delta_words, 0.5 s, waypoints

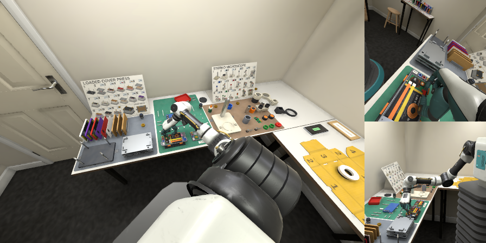R -80 681 463, 4 99 -13, -97 1 -23, 13, tips 17 27 107, 17 65 108, 6 45 65, -10 42 58, -22 40 53. Base. Head -47 49. Camera 1504, 0 76 65, 100 -1 0

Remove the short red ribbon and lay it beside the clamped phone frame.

R left 2 up 8 away 9 close 13t500507496i501492496m500500499r500501498l501502498 B500500500
